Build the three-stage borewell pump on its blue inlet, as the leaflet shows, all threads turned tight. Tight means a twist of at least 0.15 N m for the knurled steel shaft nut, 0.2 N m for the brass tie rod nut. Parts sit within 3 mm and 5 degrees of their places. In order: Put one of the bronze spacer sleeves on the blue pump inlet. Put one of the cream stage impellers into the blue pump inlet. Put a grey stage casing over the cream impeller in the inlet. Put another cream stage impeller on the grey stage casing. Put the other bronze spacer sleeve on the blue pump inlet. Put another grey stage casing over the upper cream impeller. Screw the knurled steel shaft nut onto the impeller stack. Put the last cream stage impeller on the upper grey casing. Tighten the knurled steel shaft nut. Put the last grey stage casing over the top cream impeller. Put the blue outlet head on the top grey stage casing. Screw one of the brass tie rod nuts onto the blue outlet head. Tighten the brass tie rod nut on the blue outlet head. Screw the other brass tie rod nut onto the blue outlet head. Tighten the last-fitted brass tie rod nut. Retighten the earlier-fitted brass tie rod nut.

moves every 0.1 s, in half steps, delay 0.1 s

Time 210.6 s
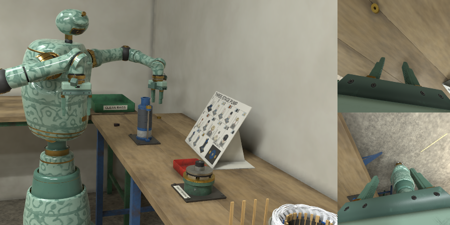C512 R414595638501600500406501466086e348561618 L488615833500600500579500439048e431547877

L506538600503470499500
L504538600503470499500
L504536600500470500500
L505536598500470500500
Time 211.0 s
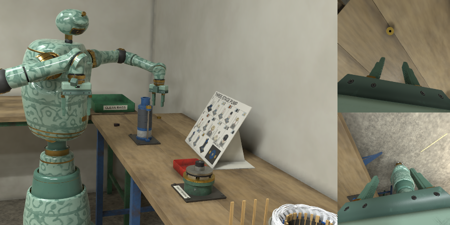C512 R414595638501600500406501466086e348561618 L490624858500600499592500462048e424552882

L505536592503472499500
L504540568503476499500
L503542539500482500500e508504496
L502534515500488500500
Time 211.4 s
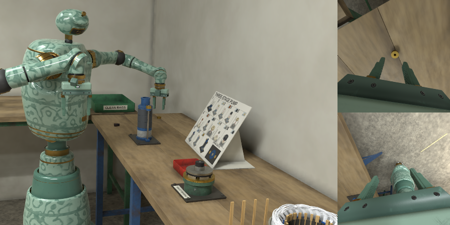C512 R414594638501600500406501466086e348561618 L490633870499600500597501476048e423554882

L501522503503492499500
L498512499
hold
hold
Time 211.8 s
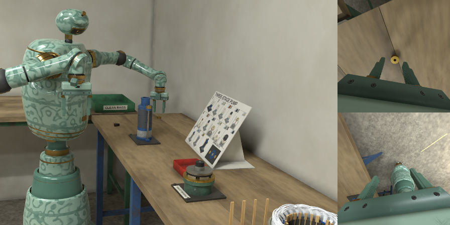C512 R414595638501600500406501466086e348561618 L490636871500600501598500480048e424554882

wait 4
L503508499498500499500
L503516497
L504526495
L504532495
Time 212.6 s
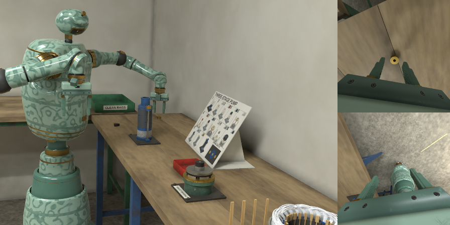C512 R414595638501600500406501466086e348561618 L491638870500600500598500480048e425555881

L503530499
L500520500
L500510500
hold
